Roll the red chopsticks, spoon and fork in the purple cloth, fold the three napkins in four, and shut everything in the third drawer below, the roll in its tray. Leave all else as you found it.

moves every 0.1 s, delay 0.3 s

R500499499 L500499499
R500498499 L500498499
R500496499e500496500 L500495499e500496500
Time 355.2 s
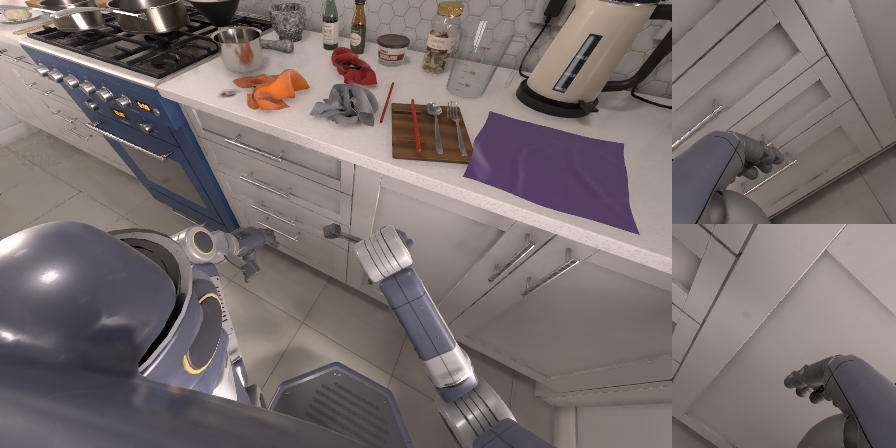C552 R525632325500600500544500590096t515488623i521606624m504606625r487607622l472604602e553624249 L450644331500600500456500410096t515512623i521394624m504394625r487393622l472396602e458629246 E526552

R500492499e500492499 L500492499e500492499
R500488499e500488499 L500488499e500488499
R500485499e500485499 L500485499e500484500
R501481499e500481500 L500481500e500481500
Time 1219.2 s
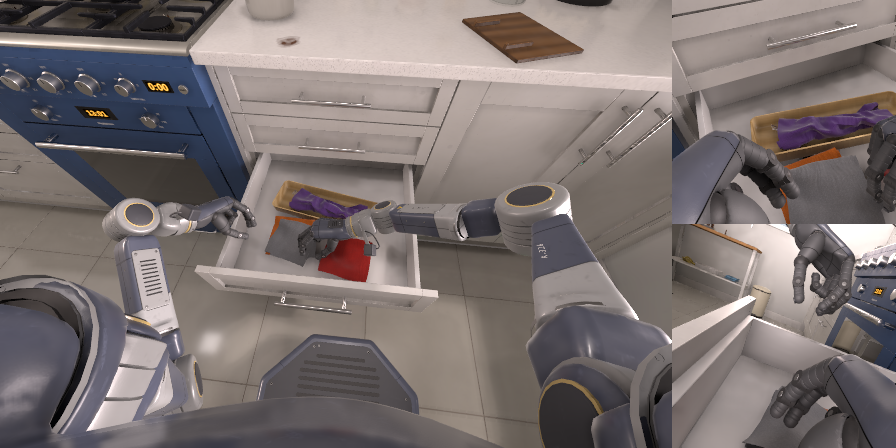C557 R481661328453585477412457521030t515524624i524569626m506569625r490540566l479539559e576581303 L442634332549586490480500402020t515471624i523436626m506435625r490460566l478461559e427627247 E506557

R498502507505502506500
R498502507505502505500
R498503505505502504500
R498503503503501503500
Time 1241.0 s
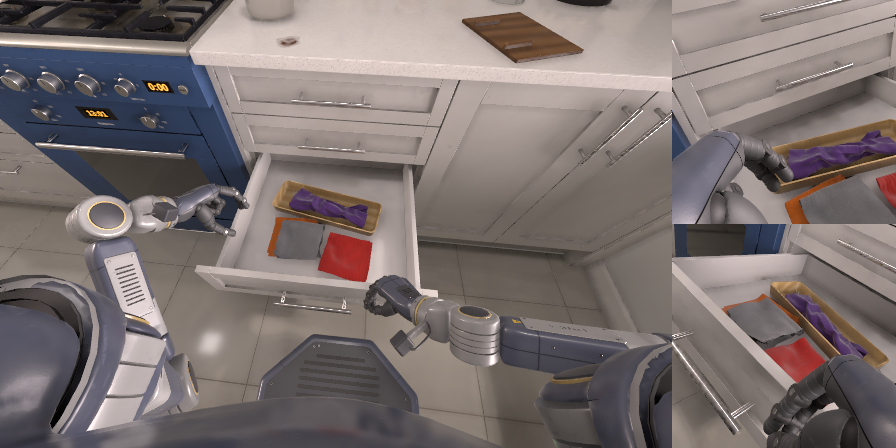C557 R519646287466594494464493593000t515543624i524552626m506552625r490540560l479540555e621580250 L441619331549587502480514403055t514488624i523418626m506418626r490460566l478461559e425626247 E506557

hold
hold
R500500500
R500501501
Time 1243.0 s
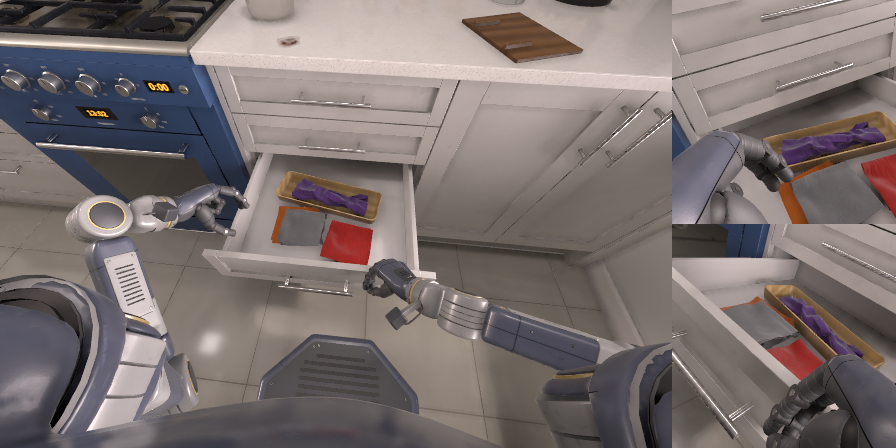C557 R519649300464593501467487594000t516542624i524552625m506549625r490541561l478541555e617590244 L441619331549587502480514403055t514488624i523418626m506418626r490460566l478461559e425626247 E506557

R504501520505503501500
R504501522505503501500
R504500523506503500500
R504500523507503500500
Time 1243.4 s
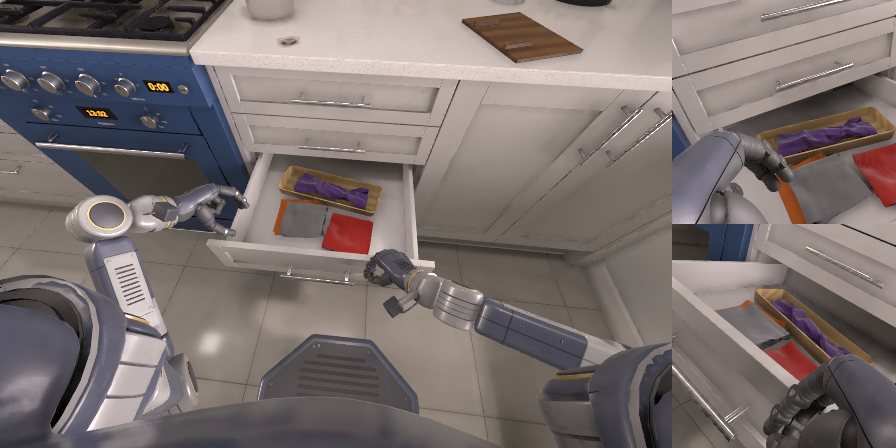C557 R520650308464593508472481594000t516542624i524552625m506549624r490541561l478541555e615594243 L441619331549587502480514403055t514488624i523418626m506418626r490460566l478461559e425626247 E506557

R504500523507503501500
R504500523507503501500
R504500523507503501500
R504500523506502501500t500504499
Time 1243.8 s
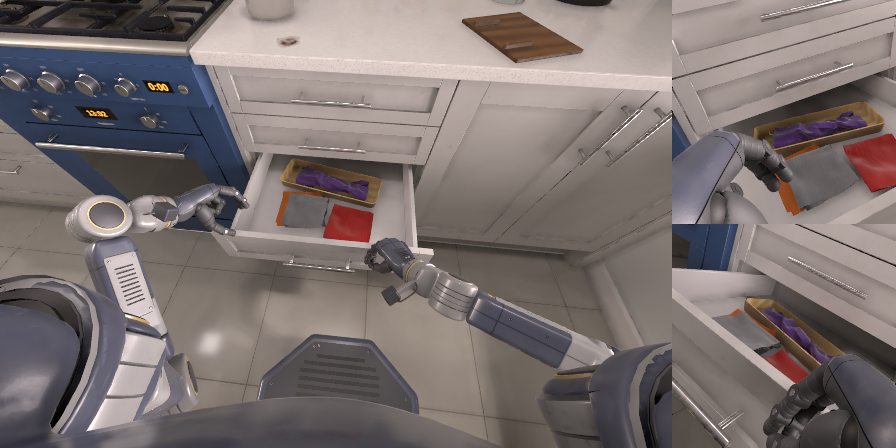C557 R521650317463591517475473593000t516542624i524552625m506549624r490541561l478541555e612598242 L441619331548587502480514403055t514488624i523418626m506418626r490460566l478461559e425626247 E506557

R504500521506502500500
R504500518505502500500
R503500512504502501500
R502499508
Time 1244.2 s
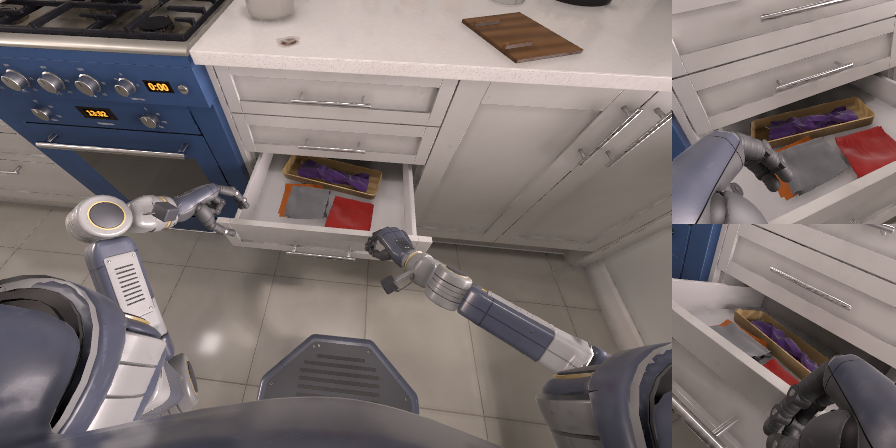C557 R522650327463589527478464591000t516542624i524552625m506549624r490541561l478541555e608603241 L441619331548587502480514403055t514488624i523418626m506418626r490460566l478461559e425626247 E506557

R501499504
R501500502
hold
hold
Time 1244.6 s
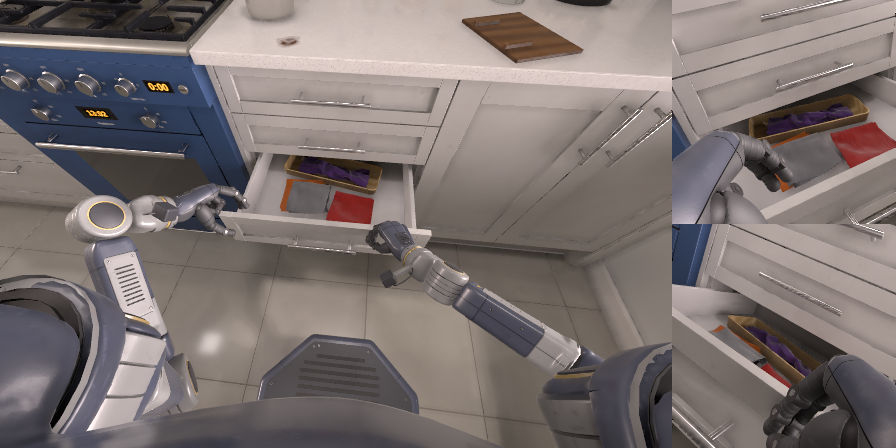C557 R523650332462587531481459589000t516542624i524552625m506549624r490541561l478541555e605607240 L441619331549587502480514403055t514488624i523418626m506418626r490460566l478461559e425626247 E506557

R501500503501501500500t500503498
R502500507503501500500
R503501512504502500500
R503501517505502500500
R504501522507503500500m499503501
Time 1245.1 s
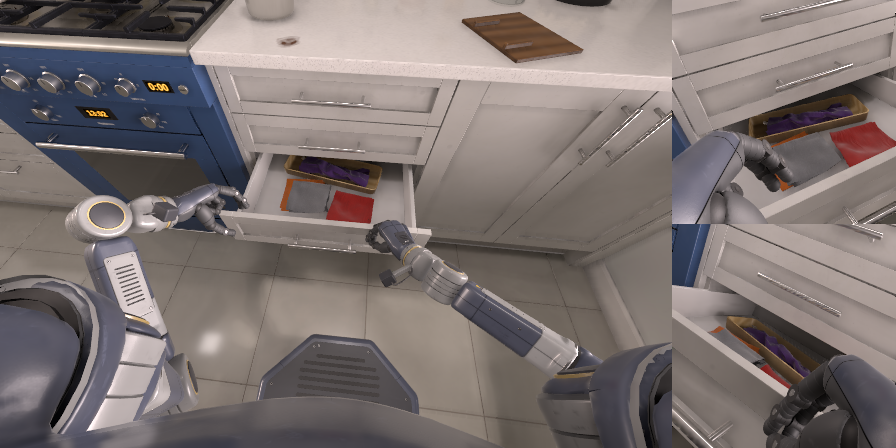C557 R523650333463586534481457589000t516542624i524552625m506548624r490541561l478541555e604608240 L441619331549587502480514403055t514488624i523418626m506418626r490460566l478461559e425626247 E506557

R504500524508504500500
R504500525509504500500
R504501525509504501500
R505501526509504501500
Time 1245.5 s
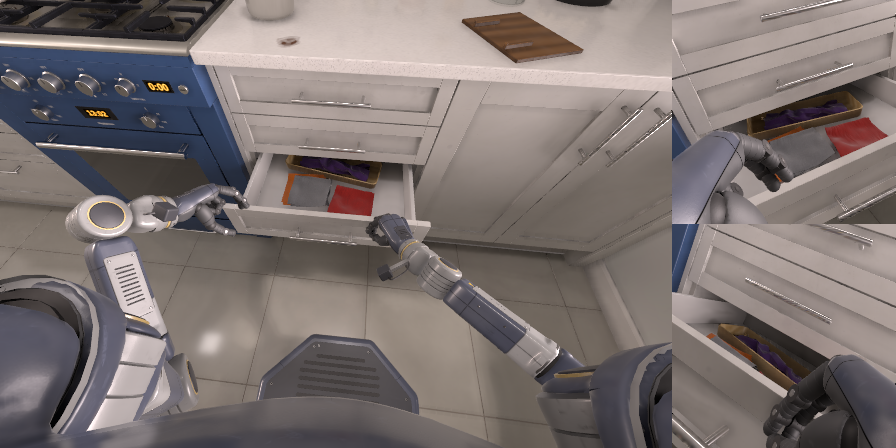C557 R524650342464583543485449585000t516542623i524551625m505549624r490541561l478541555e597614238 L441619331549587502480514403055t514488624i523418626m506418626r490460566l478461559e425626247 E506557

R505501526508504500500
R505500525508504500500m500503501
R504500524508504500500
R503500523508504500500t500504499
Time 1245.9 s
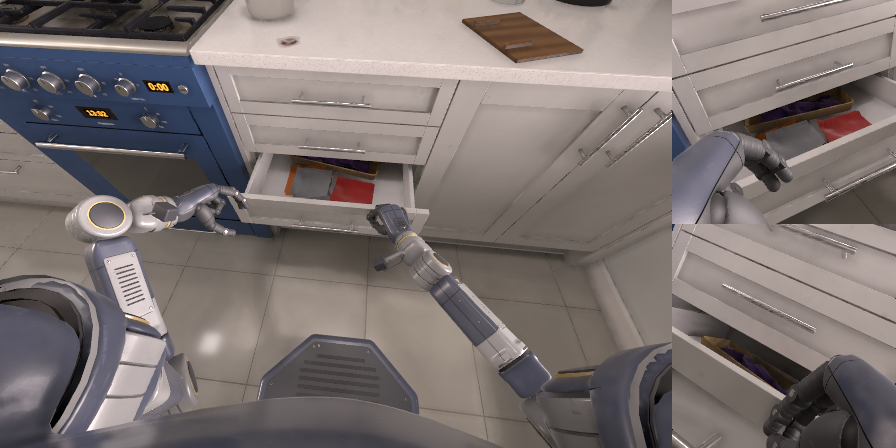C557 R525651352465577554489440579000t515542623i524551625m505548624r490541561l478541555e587621237 L441619331549587502480514403055t514488624i523418626m506418626r490460566l478461559e425626247 E506557

R503500521507504500500
R502500518506503500500
R502500515505503499500
R502500513505503499500
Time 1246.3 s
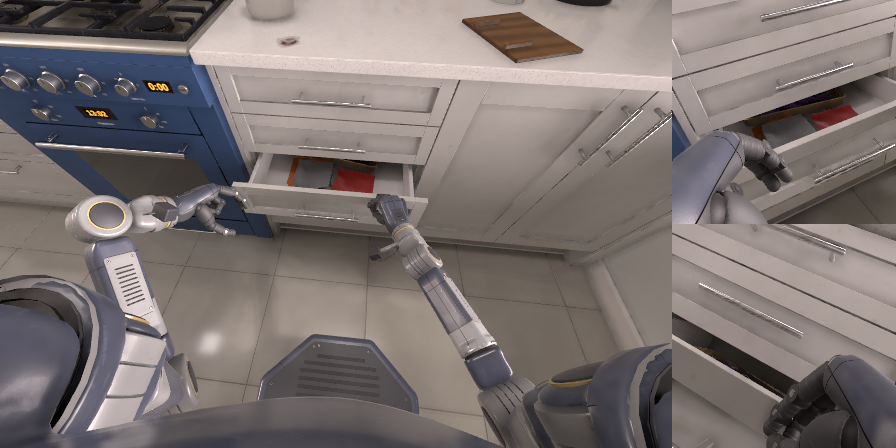C557 R526651362469570564493431572000t515542623i524551625m505548623r490541561l478541555e572627238 L441619331548587502480514403055t514488624i523418626m506418626r490460566l478461559e425626247 E506557

R502501514505504500500
R503501517505504500500
R503500521506504499500
R503500523506505499500
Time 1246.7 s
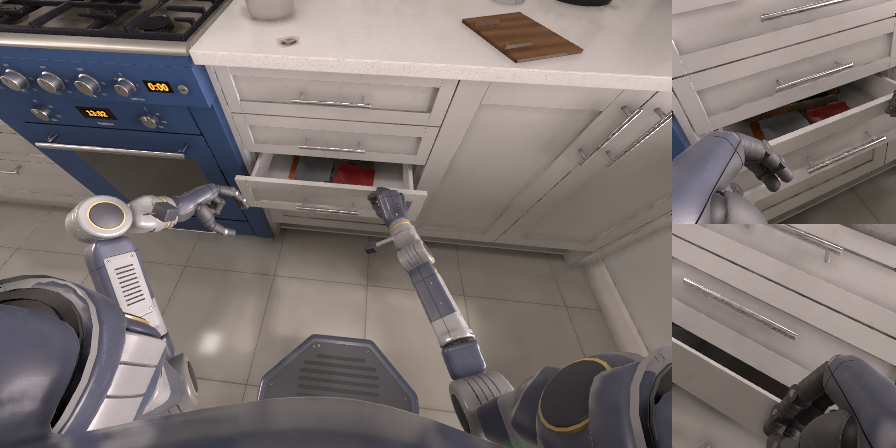C557 R527651369472566570495426567000t516542623i524551625m505548623r490541561l478541555e561629241 L441619331548587502480514403055t514488624i523418626m506418626r490460566l478461559e425626247 E506557

R503499522506505500500m500502501
R503499519505504500500
R503498517504503500500
R503498515504502500500
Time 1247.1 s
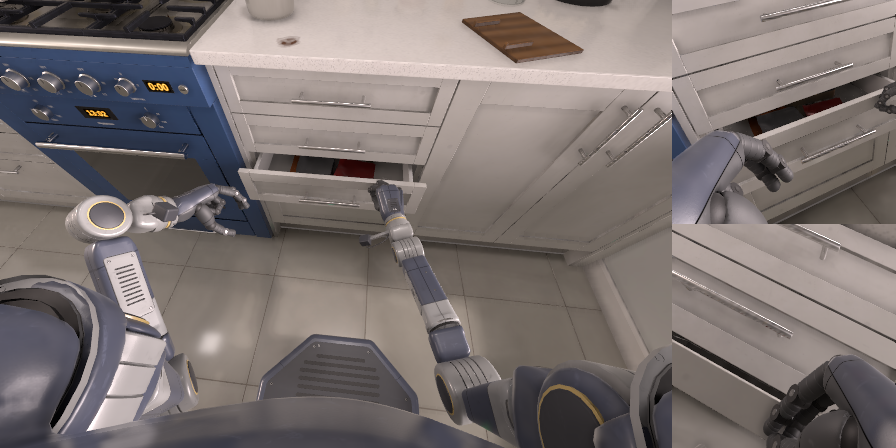C557 R528652378478560577498421561000t516542623i524551625m505549624r490541561l478541555e556629247 L441619331549587502480514403055t514488624i523418626m506418626r490460566l478461559e425626247 E506557

R502498513503502500500
R502498512502502500500
R502498510502501500500
R502498508
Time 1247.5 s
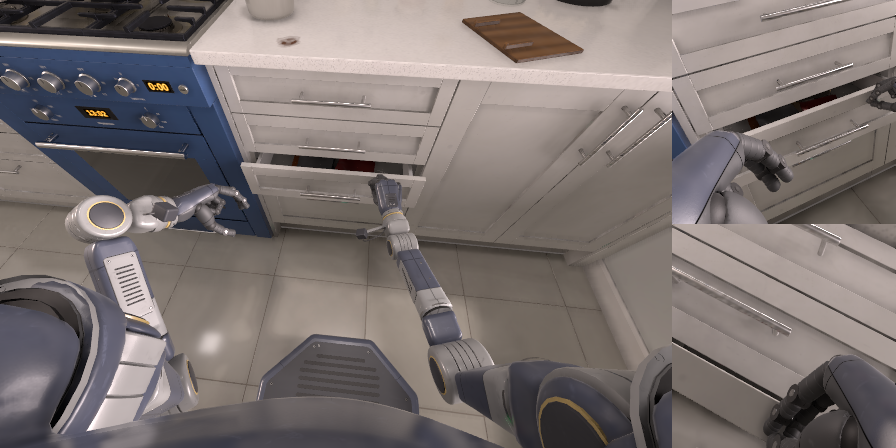C557 R528652384481555581500417556000t516542623i524551625m505548623r490541561l478541555e554628254 L441619331549587502480514403055t514488624i523418626m506418626r490460566l478461559e425626247 E506557

R502498506
hold
hold
hold
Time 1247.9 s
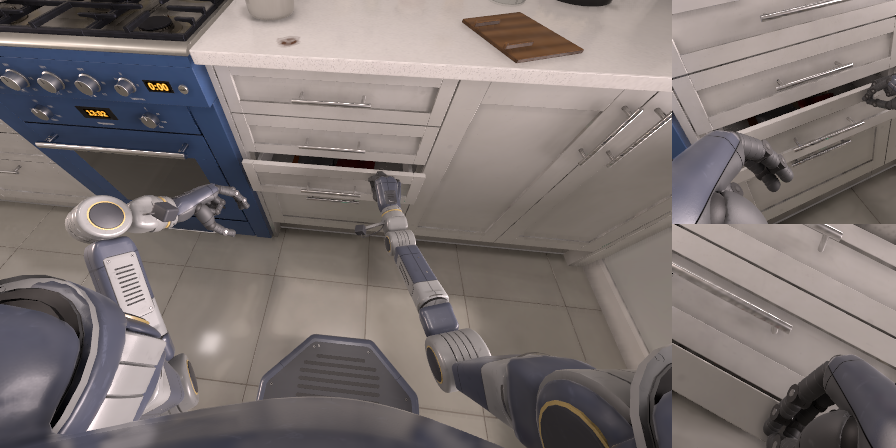C557 R529652387482554582501416555000t516542623i524551625m505548623r490541561l478541555e553626258 L441619331549587502480514403055t514488624i523418626m506418626r490460566l478461559e425626247 E506557

R502497502
R502497504
R502497506
R502497507
R502497507
R502497506501500501500
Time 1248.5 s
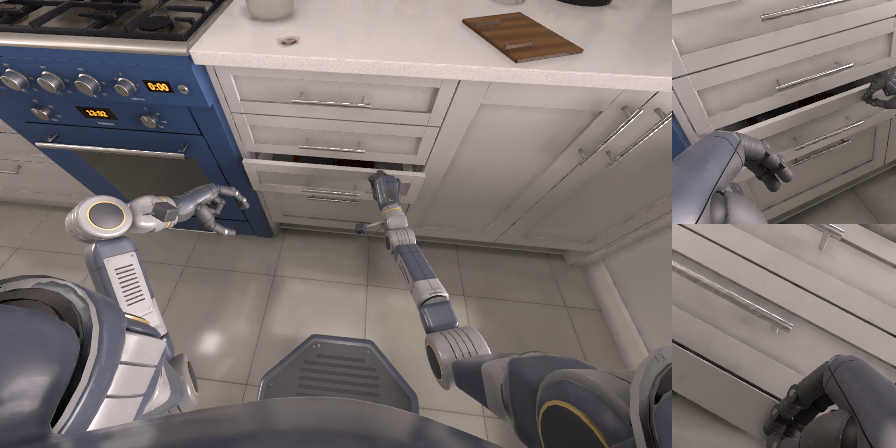C557 R529652388482554582501416555000t516542623i524551625m505548623r490541561l478541555e553626259 L441619331549587502480514403055t514488624i523418626m506418626r490460566l478461559e425626247 E506557

R502497506
R502497507
R502497507
R502497507
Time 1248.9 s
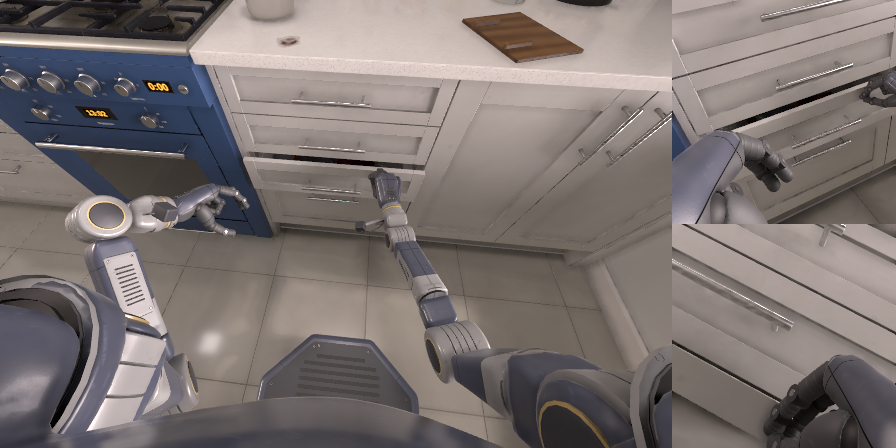C557 R529652391482553583502416554000t516542623i524551625m505548623r490541561l478541555e553625262 L441619331549587502480514403055t514488624i523418626m506418626r490460566l478461559e425626247 E506557

R502497507
R502497507
R502497507
R502496507
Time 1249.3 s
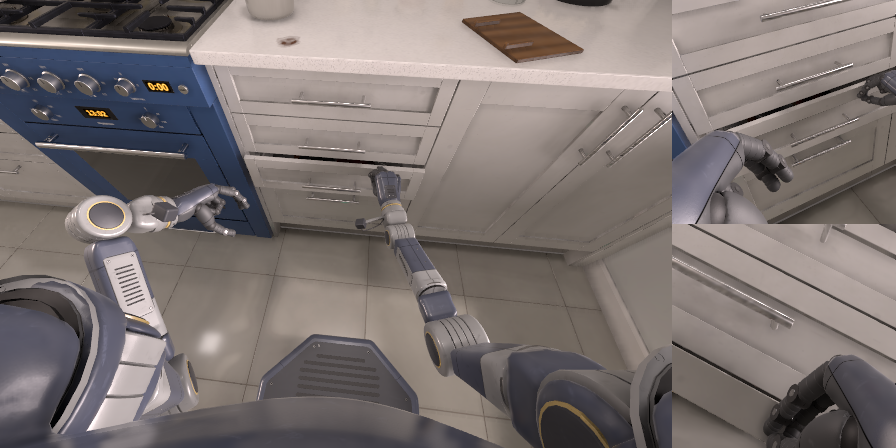C557 R529652393482553583502416554000t516542623i524551625m505548623r490541561l478541555e553624265 L441619331549587502480514403055t514488624i523418626m506418626r490460566l478461559e425626247 E506557

R502496507
R503496507
R503496507
R502497507
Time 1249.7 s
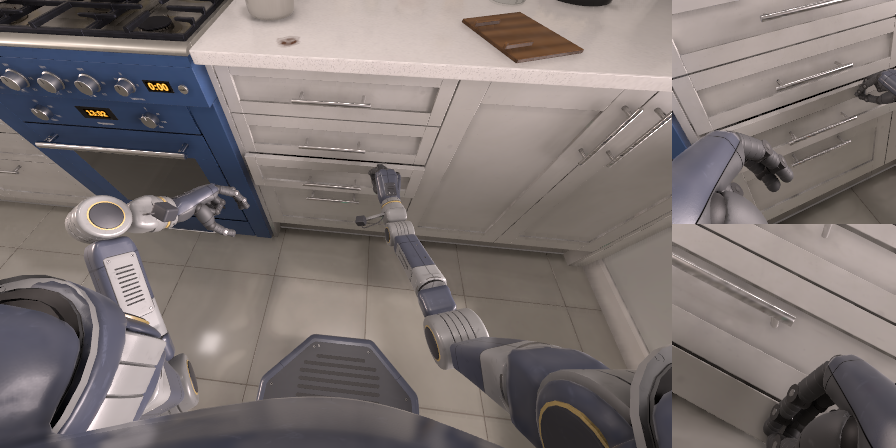C557 R529652395482553583502416554000t516542623i524551625m505547623r490541561l478541555e553623267 L441619331549587502480514403055t514488624i523418626m506418626r490460566l478461559e425626247 E506557

R502497506
R502498505
R502499504
R501499504m501500500
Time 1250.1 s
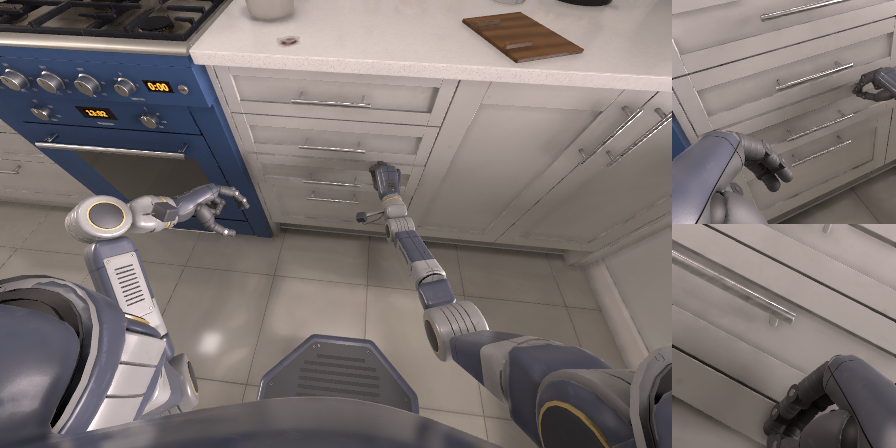C557 R530651398482553583502416554000t515543623i524552625m505550624r490541561l478541555e553622270 L441619330549587502480514403055t514488624i523418626m506418626r490460566l478461559e425626246 E506557

R501499504
R501498505
R500499506
R500500499t500504499m500503502
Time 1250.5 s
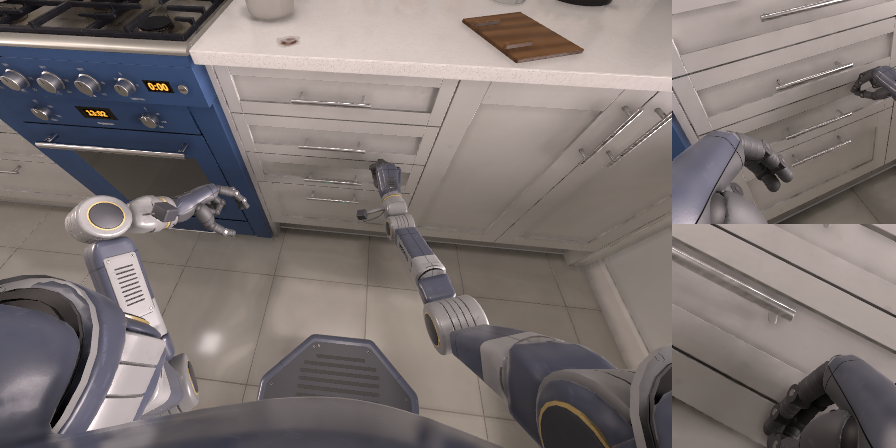C557 R530651400482553583502416554000t516543623i524552625m505549624r490541561l478541555e553621272 L441619330549587502480514403055t514488624i523418626m506418626r490460566l478461559e425626247 E506557

hold
hold
hold
hold
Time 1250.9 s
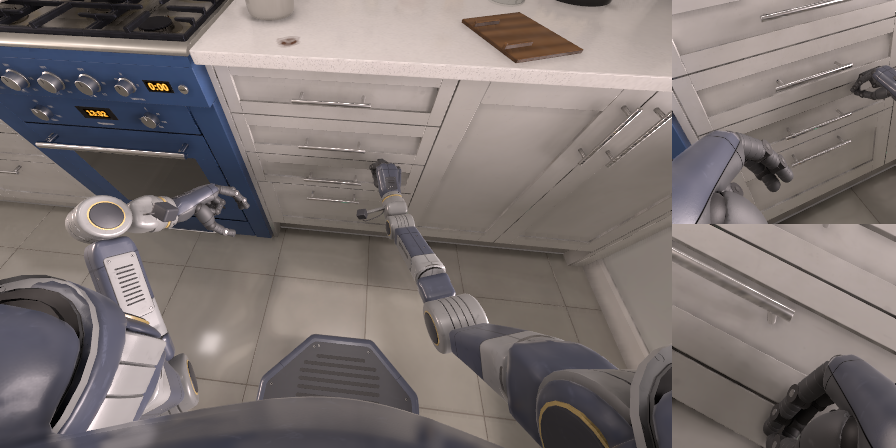C557 R530651400482553583502416554000t516542624i524552625m506549624r490541561l478541555e553621273 L441619331549587502480514403055t514488624i523418626m506418626r490460566l478461559e425626247 E506557

hold
R500499499
R499498496
R499498491499500500500
R500498486
R500498483499500500500
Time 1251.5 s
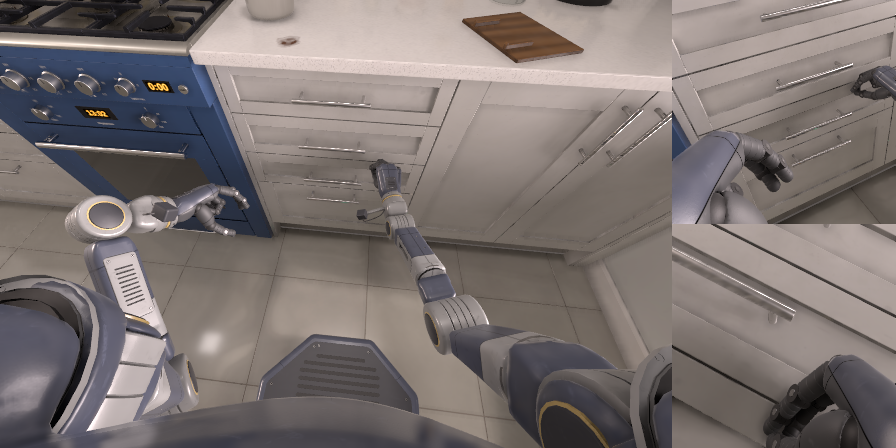C557 R530651399482553583502416554000t516543624i524552625m506550625r490541561l478541555e553621272 L441619330549587502480514403055t514488624i523418626m506418626r490460566l478461559e425626246 E506557

R499497481498500500500
R500496480497500501500t500500499i500500499m500502500r500500501l501499501
R500495479497499501500t500496500i500502500m500505501r500500502l501499503
R501493478497498501500t500486501i501512501m500514501l500499504
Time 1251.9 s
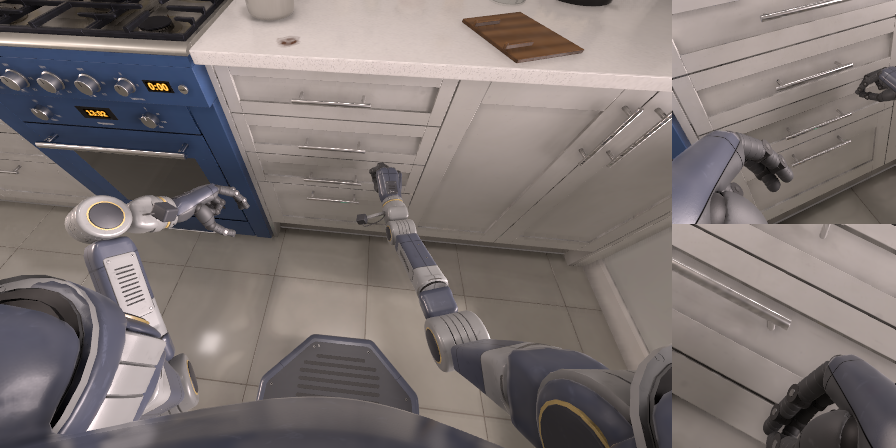C557 R530650393482554582502417556000t516543624i524552625m506550625r490541561l478541555e553624266 L441619330549587502480514403055t514488624i523418626m506418626r490460566l478461559e425626246 E506557

R502491478496498501500t500493501i500505501m500507501r500500502l500499503
R503489477495498501500t500488501i500511500m500511500r500500502l500500502
R502487476494497501500t500497500i499503499m501503500r500500502
R502488479494497501500t500489500i500511500m501510500r500500502
